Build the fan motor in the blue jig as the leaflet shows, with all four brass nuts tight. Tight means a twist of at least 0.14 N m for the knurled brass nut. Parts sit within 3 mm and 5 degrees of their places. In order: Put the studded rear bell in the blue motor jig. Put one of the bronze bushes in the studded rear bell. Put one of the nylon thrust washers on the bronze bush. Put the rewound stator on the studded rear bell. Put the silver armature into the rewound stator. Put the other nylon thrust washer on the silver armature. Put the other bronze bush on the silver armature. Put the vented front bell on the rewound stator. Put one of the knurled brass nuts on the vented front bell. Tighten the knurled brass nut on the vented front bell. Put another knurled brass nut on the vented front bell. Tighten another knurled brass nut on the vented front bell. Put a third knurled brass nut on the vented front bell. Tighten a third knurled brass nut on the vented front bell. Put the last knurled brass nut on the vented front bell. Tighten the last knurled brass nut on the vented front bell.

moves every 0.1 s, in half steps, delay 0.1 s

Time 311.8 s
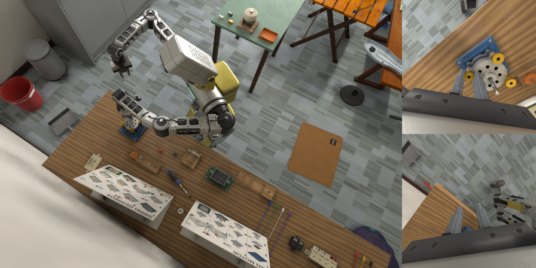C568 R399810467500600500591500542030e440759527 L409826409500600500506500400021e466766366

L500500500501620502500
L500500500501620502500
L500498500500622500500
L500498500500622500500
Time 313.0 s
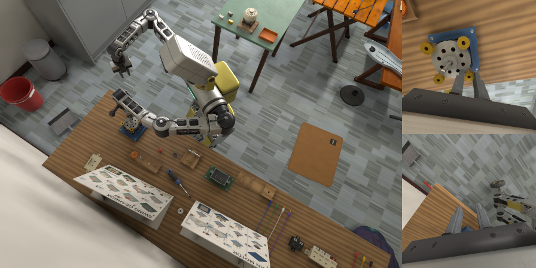C568 R399810467500600500591500542030e440759527 L409826409500600500450500587021e466767365

L500498500500622500500
L500498500500622500500
L500498500500596500500
L500498500500548500500
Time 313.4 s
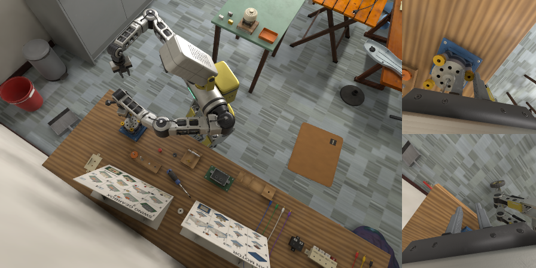C568 R399810467500600500591500542030e440759527 L409826409500600500534500594021e466767365

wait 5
L501496502
hold
hold
L501496502500500500510
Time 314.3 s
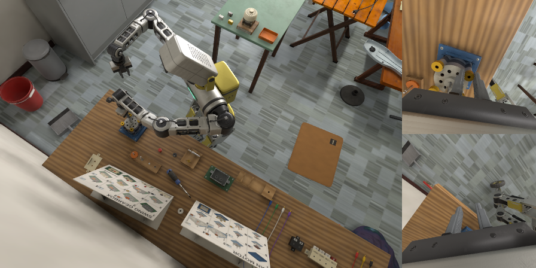C568 R399810467500600500591500542030e440759527 L409826409500600500545500589021e466767365

L500496500500500500507
hold
hold
L500502500500474500500
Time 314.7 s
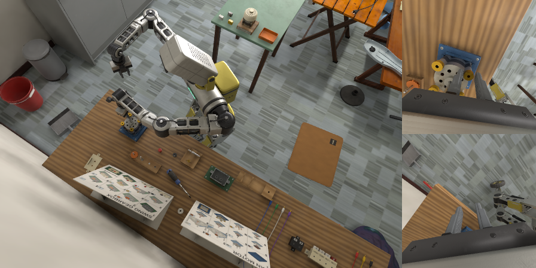C568 R399810467500600500591500542030e440759527 L409826409500600500545500589028e466767365

L500502500500426500500
L502500499500392500500
L500500500500380500500
L500500500500378500500
